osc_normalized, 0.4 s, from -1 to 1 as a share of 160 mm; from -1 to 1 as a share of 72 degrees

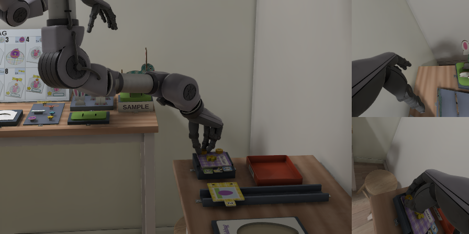R 383 -327 49, 0 0 -100, 100 5 0, 12, tips 15 35 124, 22 61 125, 5 61 125, -12 43 55, -28 40 51. L 593 424 282, 0 0 -100, -100 0 0, 96, tips 15 12 123, 26 -105 124, 5 -106 125, -16 -106 122, -40 -102 103. Base. Camera -656 -1325 609, 65 69 -31, 73 -68 0

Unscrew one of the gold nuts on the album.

[-0.008, -0.008, 0.000, 0.003, -0.002, 0.592, 1.00, 0.000, 0.000, 0.000, 0.000, 0.000, 0.000, 0.000, 0.000, 0.000, 0.000, 0.000, 0.000, 0.000, 0.000, 0.000, 0.000, 0.000, 0.000, 0.000, 0.000, 0.000, -1.00, 0.000, 0.000, 0.000, 0.000, 0.000, 0.000, 0.000, 0.000, 0.000, 0.000, 0.000, 0.000, 0.000, 0.000, 0.000, 0.000, 0.000, 0.000]
